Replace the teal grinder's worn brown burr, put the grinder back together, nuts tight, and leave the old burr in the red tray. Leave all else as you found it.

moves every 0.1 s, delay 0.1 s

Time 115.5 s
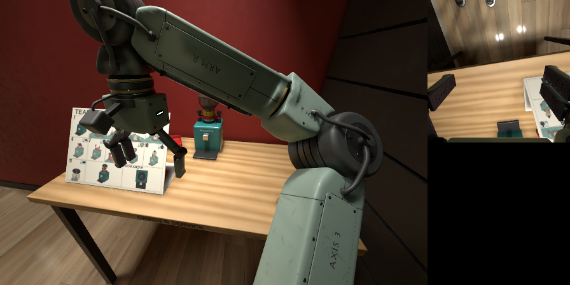C528 R466547310500600500406500533120e544530301

hold
R500498500
R500493500e500493500
R500486500e500486500
R500480500e500481500
R500476500e499478500
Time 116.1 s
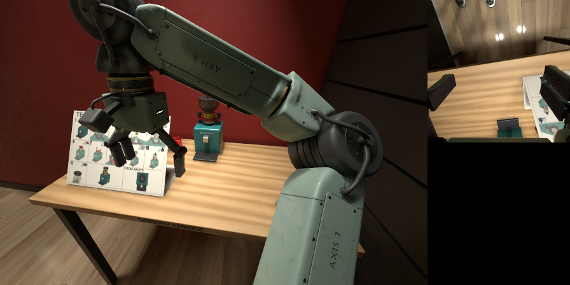C528 R466546310500600500406500533120e544531300

R500474500e498476499
R500478500e499478500
R500479500e500479500
R500479500e500479500
R500480499e500480500
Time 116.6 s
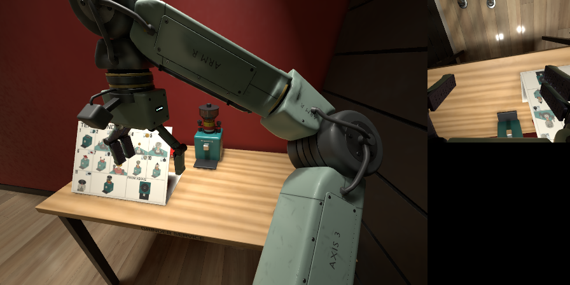C528 R466545310500600500406500533120e544529300

R500480500e500480500
R500481500e500480500
R500480500e500479500
R500480500e500479500
R500480500e500480500
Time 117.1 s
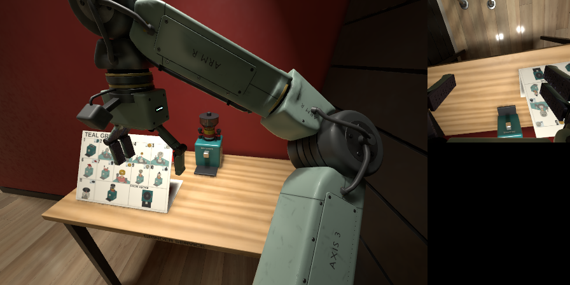C528 R466545310500600500406500533120e544529300

R500482500e500481500
R500486500e502483501
Re502490501
R500499500
hold
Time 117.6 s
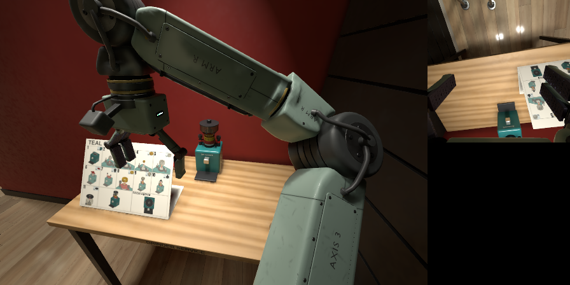C528 R466548310500600500406500533120e545530301

hold
hold
R504500509500503500500
R508502519500507500489
R513504531500511500500e508502497
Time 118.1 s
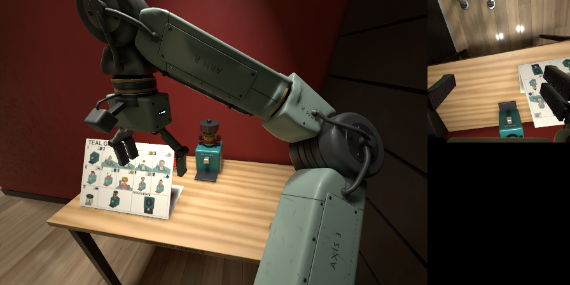C528 R468548314500600500407500538119e545531301

R517506540500514500478e508503497
R520507546500515500500e507504498
R522507549501514500480e504505501
R523507551501515500500e502505503
R522507551501515500483e498504505
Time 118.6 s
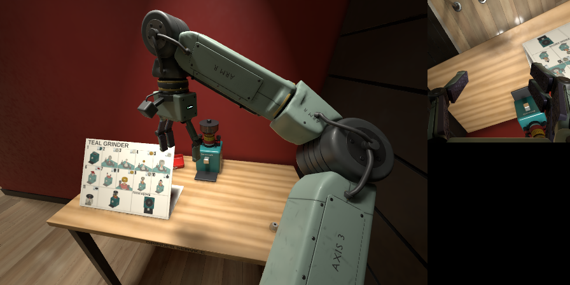C528 R480552341500600499423500563084e548533301

R522507551501514500500
R521507551501514499481
R520507548501515499500
R518506544501515500472
R514505534501512500500
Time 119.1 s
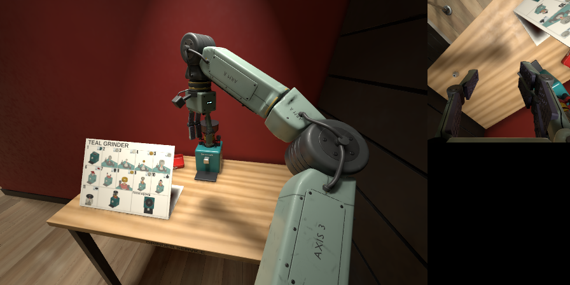C528 R491555366499600498442501582056e543536306

R510503523502509500500
R505501512
R501500503501501499500
hold
hold
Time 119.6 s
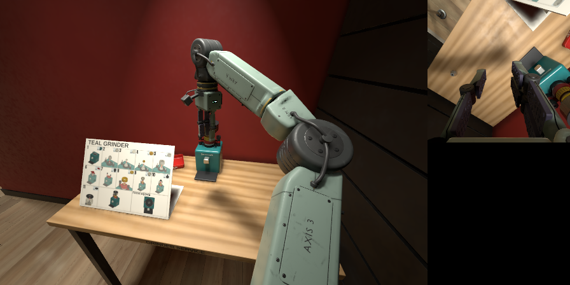C528 R493556371500600500447500585039e541536307

hold
B502503499
B507508496
B512514493
R500501502 B516520491
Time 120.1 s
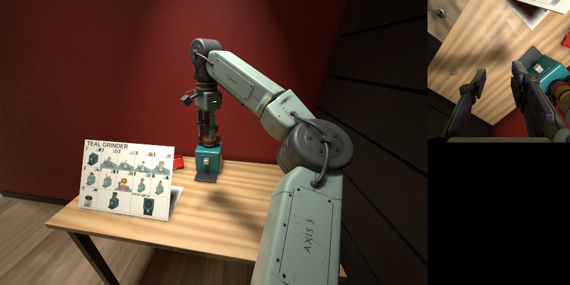C528 R493556371500600500447500585039e542536306

B520525489
B524529487
B528533485
B530536484
B532539482
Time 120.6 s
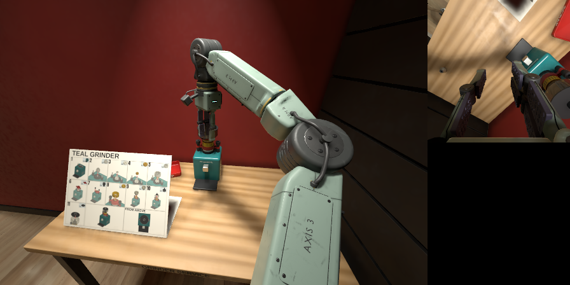C528 R493556371500600500447500585039e542536305

B533541481
B534541482
B535542481
B534541481
B532538482
